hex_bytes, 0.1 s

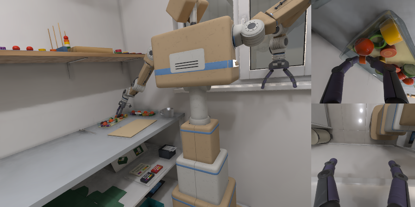R 686 154 944, 0 100 0, -82 0 58, 126, tips 0 -74 146, 0 74 147. L -398 347 1488, -54 84 -5, 40 20 -89, 13, tips 0 15 147, 0 -16 148. Base. Camera 381, -2 18 98, 99 12 0

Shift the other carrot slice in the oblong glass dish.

8008008008008008000008008008008008008008027FC7F37FE8137DBFFF8007E77FC8008227F7800800800
